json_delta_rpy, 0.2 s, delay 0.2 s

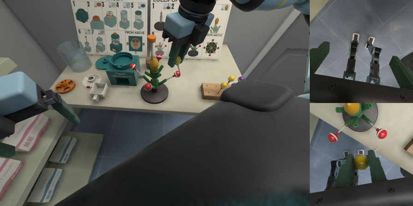R 396 -258 235, 14 8 -99, 12 -99 -6, 25. L 363 104 221, 0 0 -100, 0 -100 0, 110. Base. Camera 168 -39 455, 48 -31 -82, -54 -84 0

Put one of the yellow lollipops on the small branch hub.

{"right": {"position": {"x": 26.9, "y": 36.0, "z": -0.8}, "rotation": {"roll": -4.6, "pitch": 0.6, "yaw": 0.4}, "grip": 0.18}}
